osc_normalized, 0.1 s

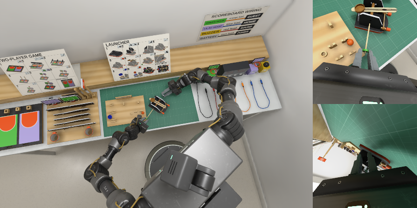R 487 -296 41, 27 83 -50, -72 -17 -67, 17. L 432 -66 44, 15 -64 -75, -97 -23 0, 17. Base. Camera 177 57 1385, 21 -19 -96, -67 -74 0

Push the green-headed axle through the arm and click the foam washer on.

[0.000, 0.000, 0.000, 0.000, 0.000, 0.000, 0.77, -0.002, -0.007, 0.000, 0.000, 0.000, 0.000, 1.00, 0.000, 0.000, 0.000]
